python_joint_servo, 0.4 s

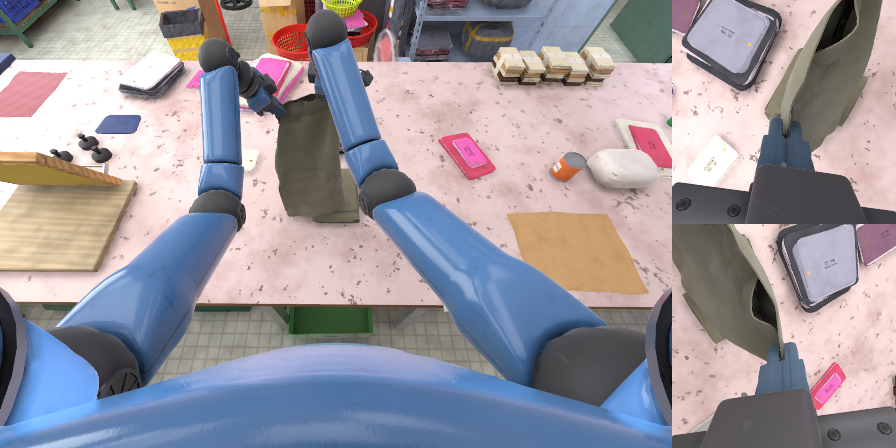R joints -22 59 63 -10 -96 -62, 755 17 523, 45 -1 -89, 88 -16 45, 3. L joints 2 49 72 22 -96 -68, 758 159 480, 40 -36 -84, -90 -34 -28, 5. Torso joints 830. Base. Head 0 60. Camera 98 0 990, 50 0 -87, 0 -100 0
right.servo_j([-0.387, 1.024, 1.098, -0.179, -1.683, -1.077])
right.gripper.move(0.003)
left.servo_j([0.042, 0.856, 1.260, 0.391, -1.680, -1.189])
left.gripper.move(0.005)
torso.move(0.830)
base.move(0.000, 0.000, 0.000)
head.move(0.000, 1.050)

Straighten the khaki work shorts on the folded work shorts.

right.servo_j([-0.382, 1.012, 1.116, -0.171, -1.678, -1.078])
right.gripper.move(0.000)
left.servo_j([0.037, 0.852, 1.267, 0.381, -1.674, -1.191])
left.gripper.move(0.000)
head.move(-0.002, 1.050)
